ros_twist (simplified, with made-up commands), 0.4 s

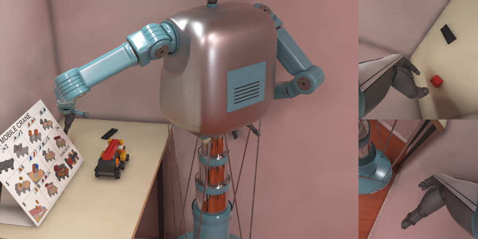R 93 -275 -12, -28 -30 -91, 87 33 -38, 96, tips 15 -12 123, 21 106 124, 4 106 125. L 454 423 88, 17 24 -96, -82 58 0, 28, tips 15 -17 124, 15 -77 125, 7 -44 74. Base. Camera -1195 1030 982, 72 -52 -45, -59 -81 -1

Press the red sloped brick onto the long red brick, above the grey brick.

right_twist: {linear: {x: 0.000, y: 0.000, z: 0.000}, angular: {x: 0.00, y: 0.00, z: 0.00}}
right_gripper: {position: 0.096}
right_thumb: {thumb_x: 0.000, thumb_y: 0.000, thumb_z: 0.000}
right_index: {index_x: 0.000, index_y: 0.000, index_z: 0.000}
right_middle: {middle_x: 0.000, middle_y: 0.000, middle_z: 0.000}
left_twist: {linear: {x: 0.006, y: 0.048, z: -0.036}, angular: {x: 0.02, y: -0.01, z: 0.27}}
left_gripper: {position: 0.028}
left_thumb: {thumb_x: 0.000, thumb_y: 0.000, thumb_z: 0.000}
left_index: {index_x: 0.000, index_y: 0.000, index_z: 0.000}
left_middle: {middle_x: 0.000, middle_y: 0.000, middle_z: 0.000}
cmd_vel: {linear: {x: 0.000, y: 0.000}, angular: {z: 0.000}}
